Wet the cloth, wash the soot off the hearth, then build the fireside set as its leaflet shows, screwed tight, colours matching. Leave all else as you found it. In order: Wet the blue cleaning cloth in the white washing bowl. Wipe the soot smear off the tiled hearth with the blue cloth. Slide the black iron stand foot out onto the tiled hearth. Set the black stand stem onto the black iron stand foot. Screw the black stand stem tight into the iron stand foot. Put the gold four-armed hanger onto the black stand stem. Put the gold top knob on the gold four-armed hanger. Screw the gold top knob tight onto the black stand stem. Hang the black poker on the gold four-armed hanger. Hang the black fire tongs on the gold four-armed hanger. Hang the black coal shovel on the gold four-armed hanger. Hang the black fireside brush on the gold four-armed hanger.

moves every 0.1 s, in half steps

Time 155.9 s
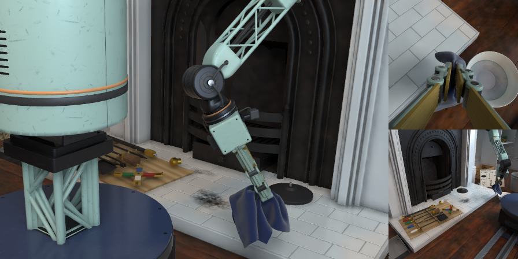C517 R548628537551586503503501400009e571466573

hold
hold
hold
hold
hold
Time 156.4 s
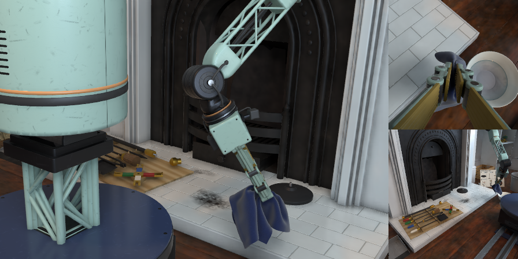C517 R548628537551586503503501400009e571466573

hold
hold
hold
hold
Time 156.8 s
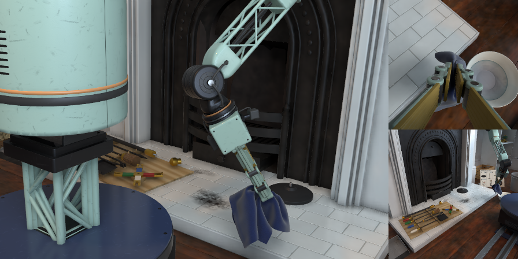C517 R548628537551586503503501400009e571466573

hold
hold
hold
hold
hold
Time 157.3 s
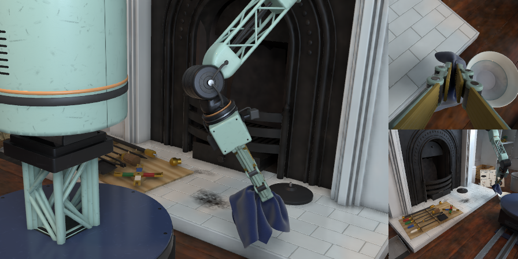C517 R548628537551586503503501400009e571466573

hold
hold
hold
hold
hold
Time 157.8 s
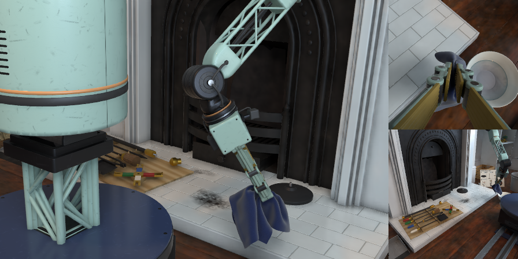C517 R548628537551586503503501400009e571466573

hold
hold
hold
hold
hold
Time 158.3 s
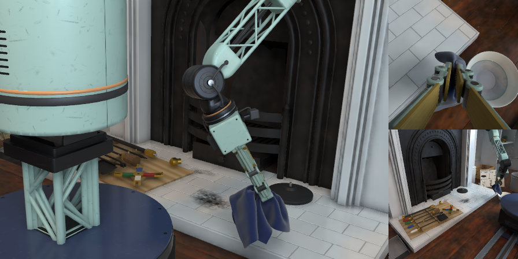C517 R548628537551586503503501400009e571466573

hold
hold
hold
hold
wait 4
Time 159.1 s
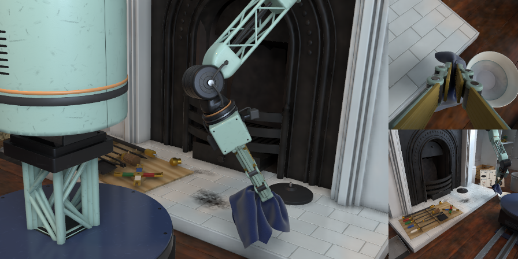C517 R548628537551586503503501400009e571466573

hold
hold
hold
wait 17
R504502476
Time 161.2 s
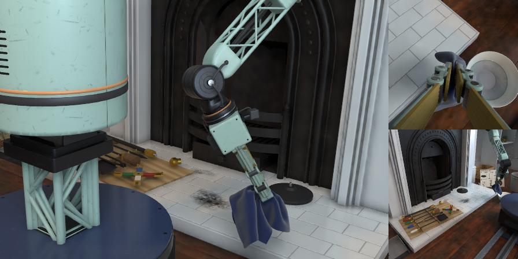C517 R548628537551586503503501400009e571466573

R510504453
R514508435
R517508427
R519510422501500499500
